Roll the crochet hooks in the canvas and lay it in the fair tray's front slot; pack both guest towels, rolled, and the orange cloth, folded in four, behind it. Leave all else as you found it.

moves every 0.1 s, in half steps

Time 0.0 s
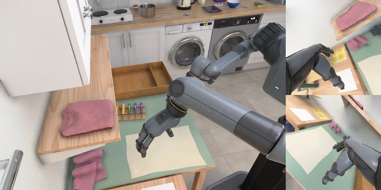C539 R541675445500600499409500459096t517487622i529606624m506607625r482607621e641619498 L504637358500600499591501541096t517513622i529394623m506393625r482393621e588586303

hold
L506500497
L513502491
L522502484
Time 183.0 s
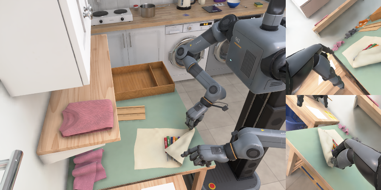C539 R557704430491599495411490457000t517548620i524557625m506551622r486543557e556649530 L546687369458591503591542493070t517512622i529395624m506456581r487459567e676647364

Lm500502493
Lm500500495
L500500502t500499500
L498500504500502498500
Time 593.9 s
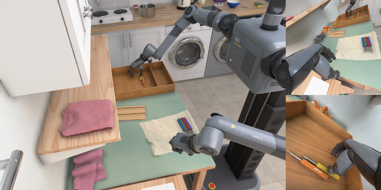C539 R477709564500600500400500497041t517518623i526576625m506576624r485576621e571605572 L534678377511599513578500437040t517481623i526425625m506425625r487460567e633629333

hold
R500502500
hold
hold
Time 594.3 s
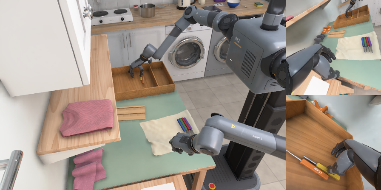C539 R477709564500600500400500497041t517518623i526576625m506576624r485576621e571606572 L534678377511599513578500437040t517481623i526425625m506425625r487460567e633629333

hold
hold
R500502500
hold
R500504500
hold
hold
hold
hold
Rt500500501
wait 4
R500504498
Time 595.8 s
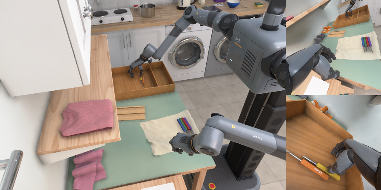C539 R477709564500600500400500497041t517518624i526576625m506576624r485576621e570605572 L534678377511599513578500437040t517481623i526425625m506425625r487460567e633629333

R501504494
R501504488t500499499
R500502484
R498502478t501499499
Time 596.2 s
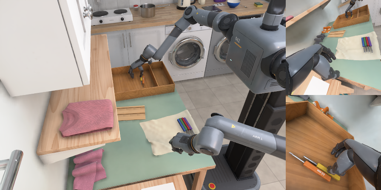C539 R477709561500600500400500497042t516517623i526576625m506576624r485576621e571606572 L534678377511599513578500437040t517481623i526425625m506425625r487460567e633629333

R497502474t501500500
R499502472
R499502474
R500502478
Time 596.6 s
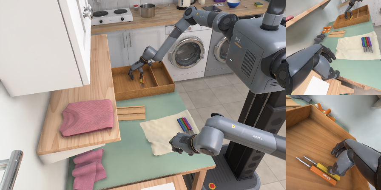C539 R477709555500600500400500497042t516517623i526576625m506576624r485576621e571607572 L534678377511599513578500437040t517481623i526425625m506425625r487460567e633629333

R500504482
R501504486t501500500
R501504490
R499504494
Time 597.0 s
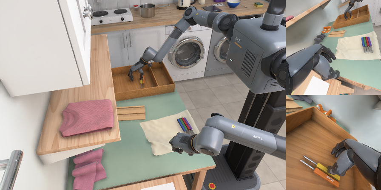C539 R477709552500600500400500497042t516517623i526576625m506576624r485576621e570607572 L534678377511599513578500437040t517481623i526425625m506425625r487460567e633629333

Rt502501501
hold
hold
hold
R500500500
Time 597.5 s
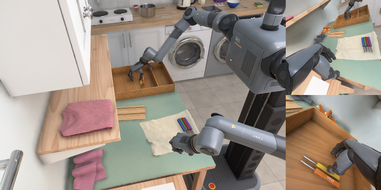C539 R477709552501600500400501497041t518518624i526576625m506576624r485576621e570607572 L534678377511599513578500437040t517481623i526425625m506425625r487460567e633629333

R500498502
R498494502t500499500
R500492500t499499499
R502492500
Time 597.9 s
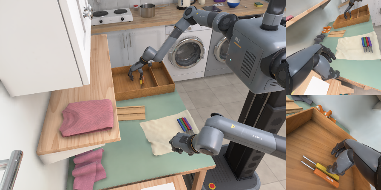C539 R477708552500600500400500497042t518518624i526576625m506576624r485576621e571607572 L534678377511599513578500437040t517481623i526425625m506425625r487460567e633629333

R506494499t499500500
R518496500
R528498499
R534500496
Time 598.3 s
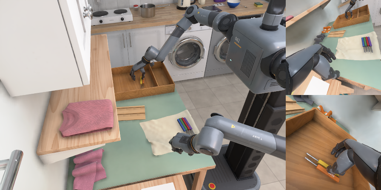C539 R482708552500600500400500497042t517518624i526576625m506576624r485576621e574606574 L534678377511599513578499437040t517481623i526425625m506425625r487460567e633629333

R532500497
R528500497
R520500498
R510500497
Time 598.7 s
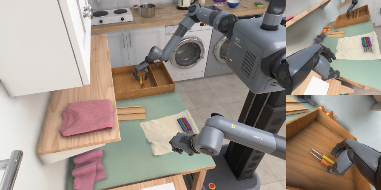C539 R487708551500600500400500497042t517518624i526576625m506576624r485576621e578605576 L534678377511599513578500437040t517481623i526425625m506425625r487460567e633629333

R502500500
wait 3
R502502500
R502506500
R502510502
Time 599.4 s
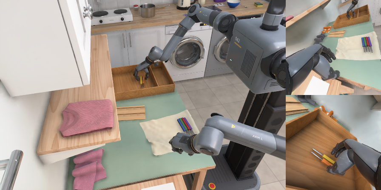C539 R487708551500600500400500497042t517518624i526576625m506576624r485576621e578605576 L534678377511599513578500437040t517481623i526425625m506425625r487460567e633629333

R502510502
R500510500
R500510500
R502510500
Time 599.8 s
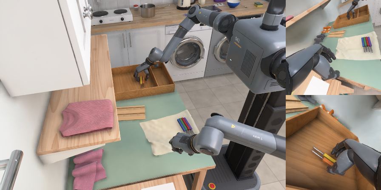C539 R487711551500600500400500497042t517518624i526576625m506576624r485576621e578607576 L534678377511599513578500437040t517481623i526425625m506425625r487460567e633629333

R502508500
hold
hold
hold
Rt500504500i500496500m500496500r500496500
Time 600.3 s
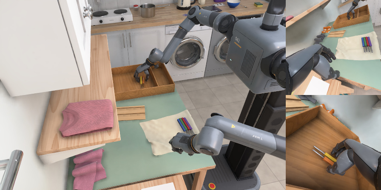C539 R488712551500600500400500497041t517518624i526576625m506576624r485576621e578608576 L534678377511599513578500437040t517481623i526425625m506425625r487460567e633629333

Rt500504499i500498500m500499500
Rt500501500m500499500r500499500
Rt500501500i500499500r500499500
Rt500505500i500497500m500498500
Rt500501500i500500501m500499500
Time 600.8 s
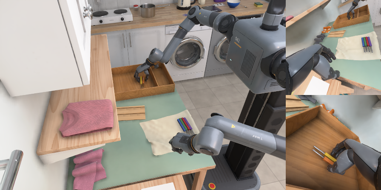C539 R488712551500600500400500497033t517523624i526572625m506573624r485573621e578608576 L534678377511599513578500437040t517481623i526425625m506425625r487460567e633629333

Rt500504499i500498500m500498500r500495500
Rt500503500i500496500m500497500
Rm500495500
Rt500502500m500499500
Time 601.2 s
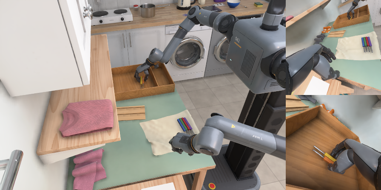C539 R488712551500600500400500497027t517525624i526569625m506569624r486568621e578608576 L534678377511599513578500437040t517481623i526425625m506425625r487460567e633629333

Rt500507499i500495499m500498500
Rt500508498i500494498m500499499r500496500
Rt500505499i500496499
Rt501506498i500495499r500498499
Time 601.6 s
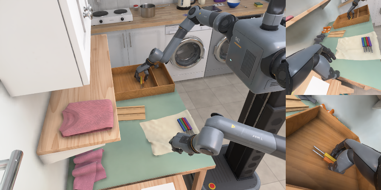C539 R488712551500600500400500497025t517527623i525568624m506568624r486566621e578608576 L534678377511599513578500437040t517481623i526425625m506425625r487460567e633629333

Rt501508498m500499500r500498499
hold
Rr500499500
hold
Ri500494499m500498500
hold
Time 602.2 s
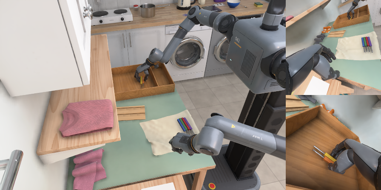C539 R488712551500600500400500497024t517527623i525568625m506568624r486566621e578608576 L534678377511599513578500437040t517481623i526425625m506425625r487460567e633629333

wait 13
Ri500495499m500498499
hold
hold
hold
hold
hold
hold
Rt501508499
hold
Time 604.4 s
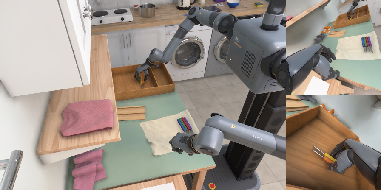C539 R488712551500600500400500497024t517527623i525567625m506568624r486566621e578608576 L534678377511599513578500437040t517481623i526425625m506425625r487460567e633629333

hold
hold
hold
hold
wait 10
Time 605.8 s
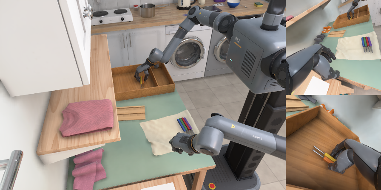C539 R488712551500600500400500497024t517527624i525567625m506568624r486566621e578607576 L534678377511599513578500437040t517481623i526425625m506425625r487460567e633629333

hold
Rt502508498
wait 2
Rt501507498
hold
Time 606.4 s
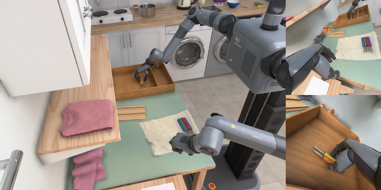C539 R488712551500600500400500497024t518527623i525567625m506568624r486566621e578607576 L534678377511599513578500437040t517481623i526425625m506425625r487460567e633629333

Rt500506499i500496499m500499499
Rt500507499i500495499m500498499
hold
Rt501509498i500494498
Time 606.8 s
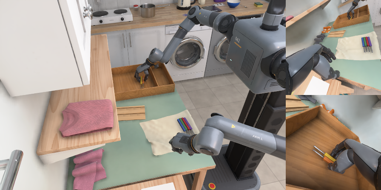C539 R488712551500600500400500497024t517527624i525567625m506568624r486566621e578608576 L534678377511599513578500437040t517481623i526425625m506425625r487460567e633629333

Ri500494499
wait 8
Rt500508498
hold
hold
hold
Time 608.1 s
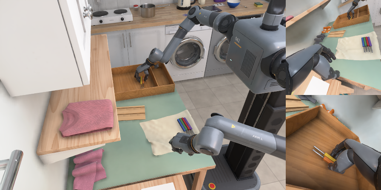C539 R488712551500600500400500497024t517527623i525567625m506568624r486566621e578607576 L534678377511599513578500437040t517481623i526425625m506425625r487460567e633629333

hold
hold
hold
hold
Rt501508498
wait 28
Rt501506499i500495499m500498500
Rt501508499i500494499
Rt501508498i500494498
Rt501509498m500498499
hold
hold
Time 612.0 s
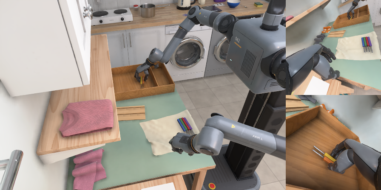C539 R488712551500600500400500497024t517527623i525567625m506567624r486566621e578607576 L534678377511599513578500437040t517481623i526425625m506425625r487460567e633629333

hold
hold
hold
hold
hold
hold
hold
hold
hold
hold
hold
hold
hold
hold
Ri500495499
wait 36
R500492500i500495499
R500482500i500495499r499500500
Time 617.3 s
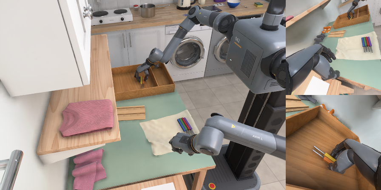C539 R488711551500600500400500497023t517527623i525567625m506567624r486566621e578607576 L534678377511599513578500437040t517481623i526425625m506425625r487460567e633629333

R500468500
R502460500t500502500m500500501r500499500
R502446498t499501500i500498500m500500501
R508440495t499496502i500501501r500498500
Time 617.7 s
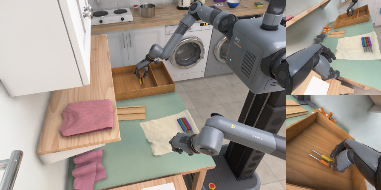C539 R488702551500600500400500497013t518534622i525562624m506566624r486565621e580600577 L534678377511599513578499437040t517481623i526425625m506425625r487460567e633629333

R513432491t499500502i500498501m500496501r500495500
R518430484502498500500t499501501i500497501r500495500
R527444469502496500500t500505500i500495500m500495500r500495500
R533464452500492500500t500506500i499494500m500494500r500495500
